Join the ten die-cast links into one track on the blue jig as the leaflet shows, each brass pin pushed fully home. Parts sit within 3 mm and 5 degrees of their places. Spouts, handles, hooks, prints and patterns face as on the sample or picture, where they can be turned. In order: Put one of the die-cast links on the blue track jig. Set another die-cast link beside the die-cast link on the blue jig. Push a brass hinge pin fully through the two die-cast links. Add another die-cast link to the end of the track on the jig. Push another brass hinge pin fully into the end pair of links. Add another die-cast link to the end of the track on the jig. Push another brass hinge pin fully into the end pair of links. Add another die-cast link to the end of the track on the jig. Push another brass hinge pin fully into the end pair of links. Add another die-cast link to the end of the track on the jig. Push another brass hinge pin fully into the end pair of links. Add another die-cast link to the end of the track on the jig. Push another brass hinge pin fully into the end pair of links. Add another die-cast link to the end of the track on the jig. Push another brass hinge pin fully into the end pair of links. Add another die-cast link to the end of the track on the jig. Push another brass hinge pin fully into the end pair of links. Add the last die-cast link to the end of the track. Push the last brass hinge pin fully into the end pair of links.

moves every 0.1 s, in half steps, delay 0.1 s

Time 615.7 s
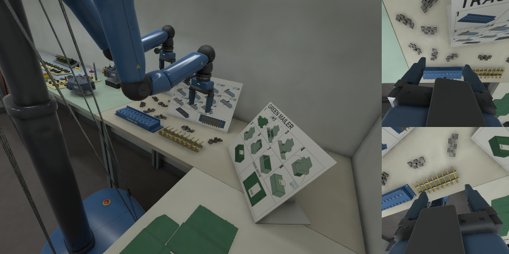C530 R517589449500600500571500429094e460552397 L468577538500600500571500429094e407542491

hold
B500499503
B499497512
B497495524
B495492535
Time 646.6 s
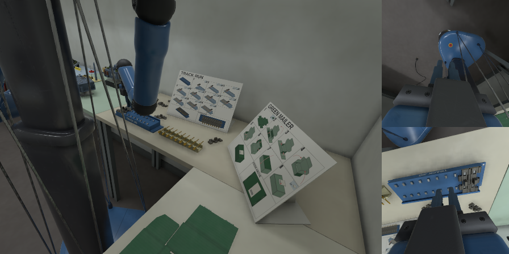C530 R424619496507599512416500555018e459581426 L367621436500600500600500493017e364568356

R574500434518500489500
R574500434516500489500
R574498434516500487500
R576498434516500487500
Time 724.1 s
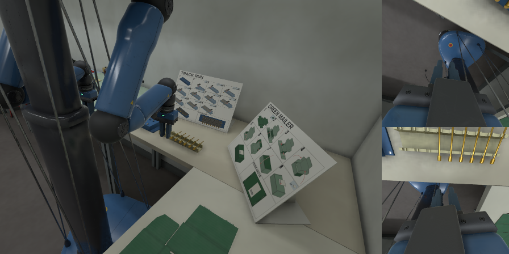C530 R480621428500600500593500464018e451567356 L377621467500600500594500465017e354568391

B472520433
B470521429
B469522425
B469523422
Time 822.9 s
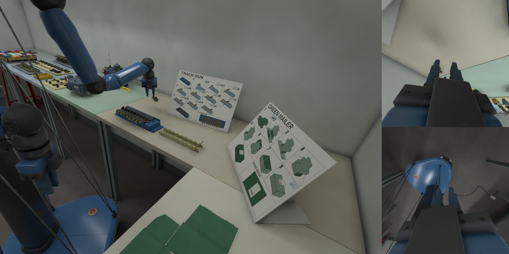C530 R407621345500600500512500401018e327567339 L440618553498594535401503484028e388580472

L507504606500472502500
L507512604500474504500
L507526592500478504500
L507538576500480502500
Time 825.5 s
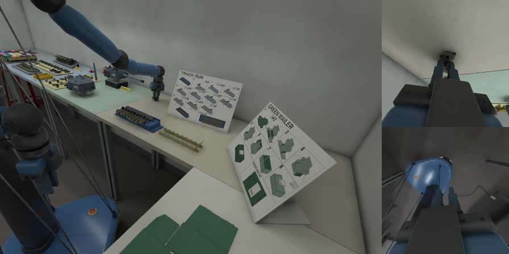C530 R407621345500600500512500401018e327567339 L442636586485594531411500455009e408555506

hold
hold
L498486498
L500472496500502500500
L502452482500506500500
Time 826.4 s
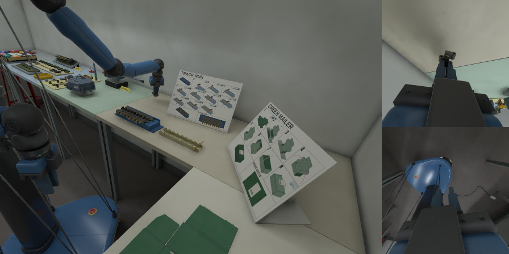C530 R407621346500600500512500401018e327567339 L443622578488594530407500462007e402565496

L511482404496526500500
L511496404498526500500
L513500402498526500500
L513500402498528500500
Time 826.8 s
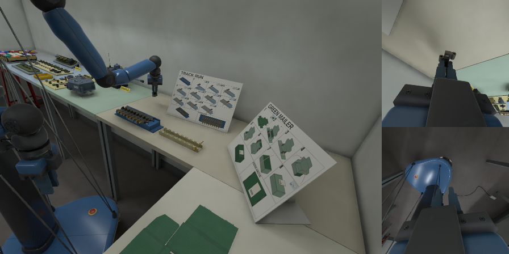C530 R407621345500600500512500401018e327567338 L445617557494595531402500482007e396575480

L511500404498528500500
L511502402498526500500
L513502402498526498500
L513500404498528498500
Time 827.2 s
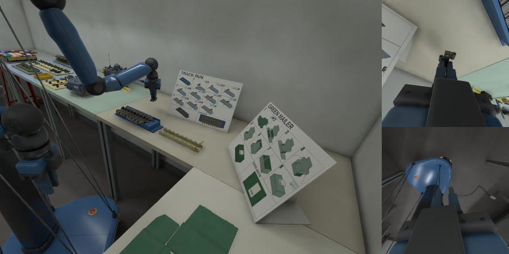C530 R407621345500600500512500401018e327567339 L448617535500595530400500502007e389581467

L511500404500528500500
L511500404500526500500
L511500404500526498500
L511500406502526498500
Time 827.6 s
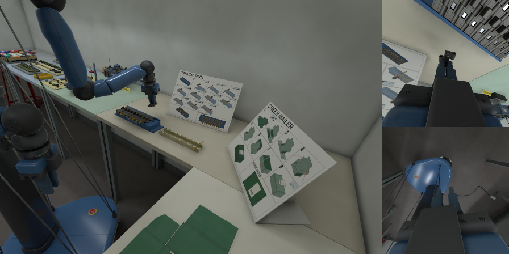C530 R407621345500600500512500401018e327567339 L450617514507595530403500523007e380584457

L513500404502526500500
L513500404502526500500
L511500408502526498500
L511500420502524498500
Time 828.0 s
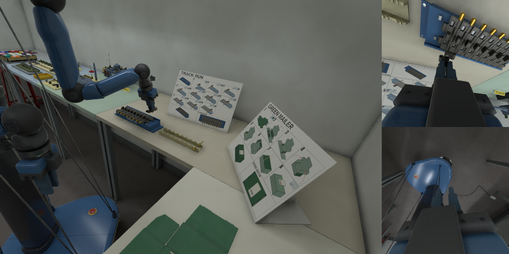C530 R407621345500600500512500401018e327567339 L453616492514595529409500542007e372585452

L509504436502518500500
L504516460500510500500
L502526484
L502526496500502498500
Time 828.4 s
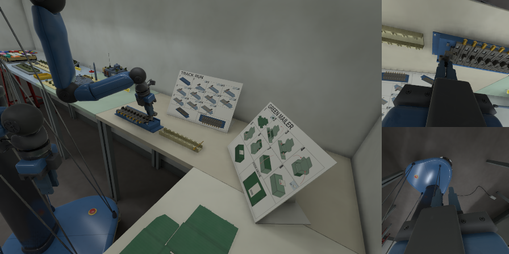C530 R407621345500600500512500401018e327567339 L454618478518594529416500554007e368585450

L500520500
L500510500500500500500
L500502500
hold
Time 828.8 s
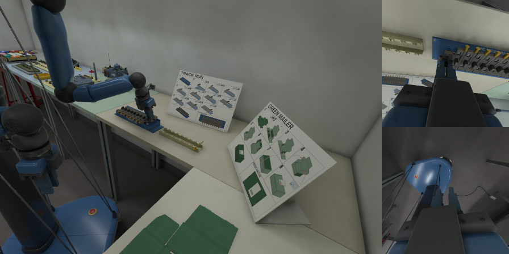C530 R407621345500600500512500401018e327567339 L454623478519594528416500555007e366585450

hold
L496502502
L494506502502500500500
L496508500
L498510500
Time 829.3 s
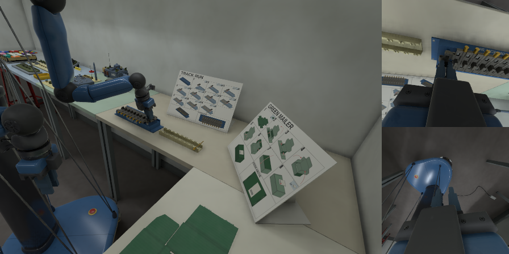C530 R407621345500600500512500401018e327567339 L454623478519594529416500555007e365585450

L500510500
L500510500
L500510500
L500512500
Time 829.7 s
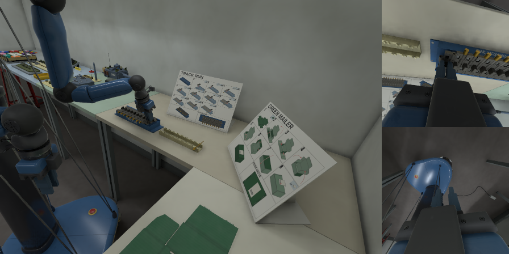C530 R407621345500600500512500401018e327567339 L454626478519594529416500555007e365585450

hold
hold
L500502500500500500511
hold
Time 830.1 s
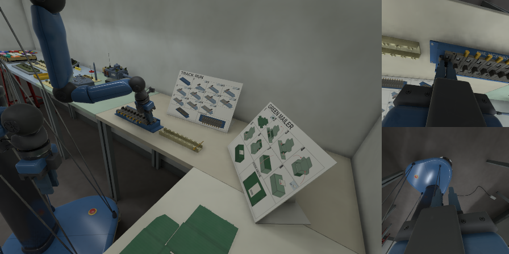C530 R407621345500600500512500401018e327567339 L454627478519594529416500555007e365585450

hold
hold
hold
hold
L500484500
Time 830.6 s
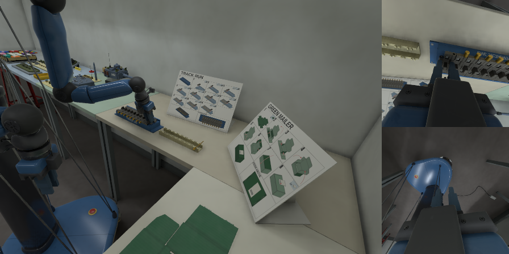C530 R407621345500600500512500401018e327567339 L454627478519594529416500555018e365585450

L500468500
L506462496
L516464488
L536478470502502498500
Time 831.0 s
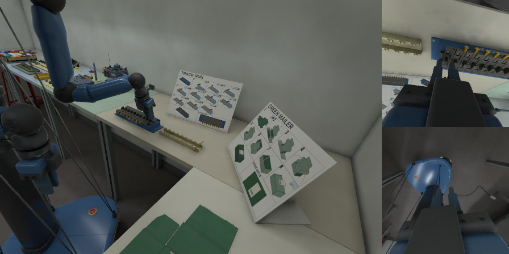C530 R407621345500600500512500401018e327567339 L454622478519594529416500555018e366585450

L556492452504502496500
L571498441506500496500
L577498435506500496500
L579498433506500496500
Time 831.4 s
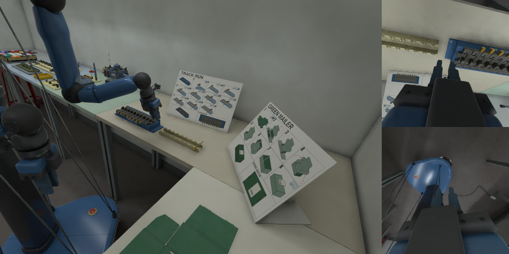C530 R407621345500600500512500401018e327567339 L466619468521592532417500555018e376585450

L581498435506500496500
L581498435506500496500
L579498433506500494500
L579498433506500494500
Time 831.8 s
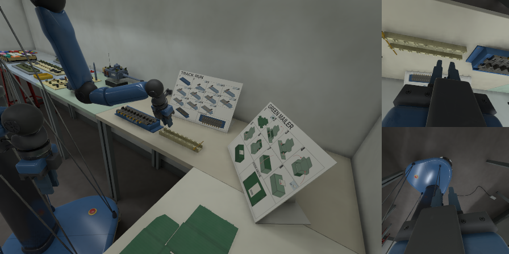C530 R407621345500600500512500401018e327567339 L483619454523590537416499555018e393582446

L579500435506502496500
L581504435506502494500
L577514435504500494500
L571530441504500496500
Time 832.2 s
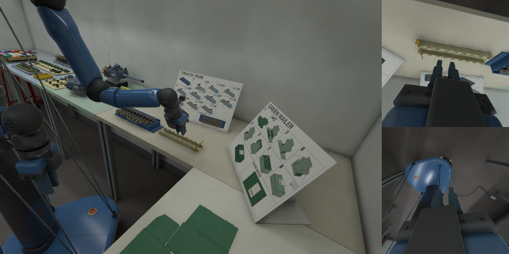C530 R407621345500600500512500401018e327567339 L501619439527587542417499555018e409575438

L558542451504500496500
L536538468
L518526486500502498500
L506514496
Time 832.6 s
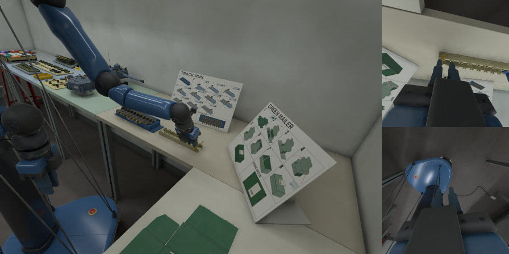C530 R407621345500600500512500401018e327567339 L514627428529585545416499555018e423564430

hold
hold
hold
L498508500
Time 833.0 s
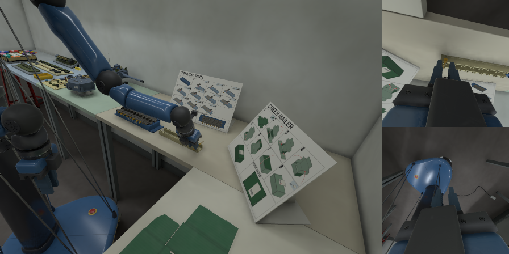C530 R407621345500600500512500401018e327567339 L515629427529585544417500555018e424563429

L498518500
L498524500
L498524500
L500520500
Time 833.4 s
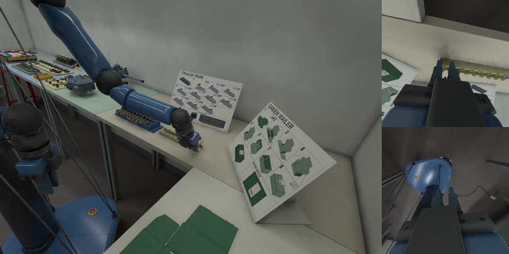C530 R407621345500600500512500401018e327567339 L514632427529585544417500555018e425563429

L500516500
L500512500
L500506500
hold
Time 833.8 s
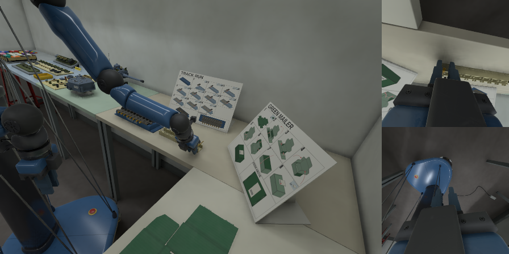C530 R407621345500600500512500401018e327567339 L514636427529585544417500555018e426561428

hold
L500500500500500500482
hold
hold
hold
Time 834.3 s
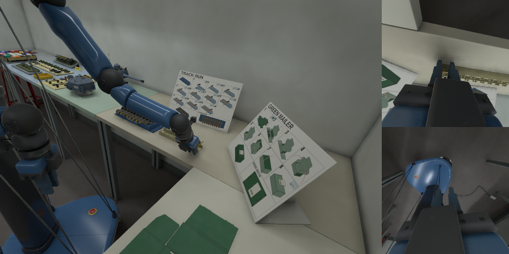C530 R407621345500600500512500401018e327567339 L514636427529585544417500555013e426561428

hold
hold
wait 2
L500482500
L498464502
